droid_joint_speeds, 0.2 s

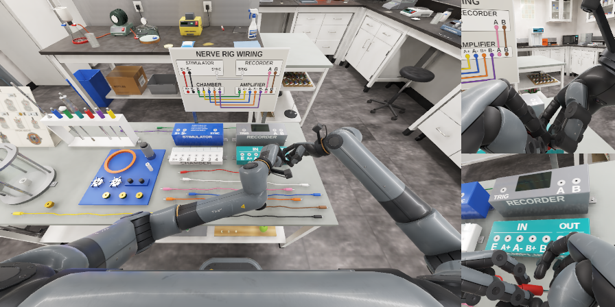R joints 7 54 -13 112 78 -71 55, 497 -215 133, -35 72 -60, 84 -4 -54, 13, tips 17 24 107, 26 64 109, 6 44 74, -13 40 66. L joints 27 13 -67 99 -21 -50 100, 491 -202 156, 21 -64 -74, -96 2 -28, 0, tips 13 -38 122, 23 -43 122, 6 -59 125, -14 -43 56. Torso joints 714. Base. Head 0 52. Camera 125 0 662, 62 0 -79, 0 -100 0

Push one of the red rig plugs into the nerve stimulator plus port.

[0.11, 0.09, 0.16, -0.15, 0.21, -0.15, -0.12, 0.86, 0.000, 0.000, 0.000, 0.000, 0.000, 0.000, 0.000, 0.000, 0.000, 0.001, -0.001, 0.005, 0.00, 0.00, 0.00, 0.00, 0.00, 0.00, 0.00, 1.00, 0.000, 0.000, 0.000, 0.000, 0.000, 0.000, 0.000, 0.000, 0.000, 0.000, 0.000, 0.000, 0.000, 0.000, 0.000, 0.00, 0.00, 0.00]
